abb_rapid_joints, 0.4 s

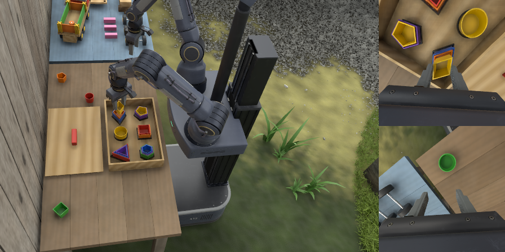R joints 18 19 -28 118 -11 32 -6, 300 -438 131, 0 0 -100, 48 88 0, 59. L joints -32 60 10 93 -35 45 9, 401 -90 96, 0 0 -100, 84 54 0, 37. Torso joints 519. Base. Camera 482 1043 1439, -23 -58 -79, -97 19 14
T_ROB_R: MoveAbsJ [17.7,18.7,-28.2,117.9,-10.9,32.0,-6.3], vmax, fine, tool0;
T_ROB_R: g_MoveTo 59.2;
T_ROB_L: MoveAbsJ [-31.6,60.5,9.5,93.3,-35.4,45.1,9.2], vmax, fine, tool0;
T_ROB_L: g_MoveTo 37.2;
Set_torso [519.2];
Set_base [0.0,0.0,0.0];

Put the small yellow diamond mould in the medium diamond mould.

T_ROB_L: MoveAbsJ [-31.6,63.4,8.3,92.9,-36.4,42.4,9.8], vmax, fine, tool0;
T_ROB_L: g_MoveTo 34.2;
Set_base [0.0,-0.2,0.0];
